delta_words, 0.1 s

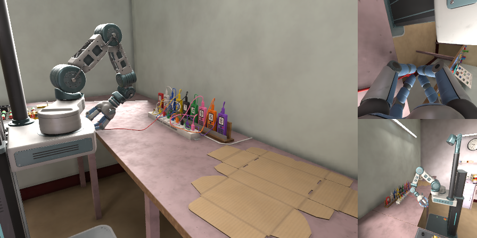R -449 390 1115, -68 65 -35, -73 -54 42, 14, tips 0 -17 157, 13 0 155, 0 16 156, -19 0 158. Base. Camera 416, 0 30 95, 100 -1 0

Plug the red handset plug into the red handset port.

R right 3 down 1 away 3 tipaway 0 close 3t500503499i500500500m500500500r505500498 B500500500
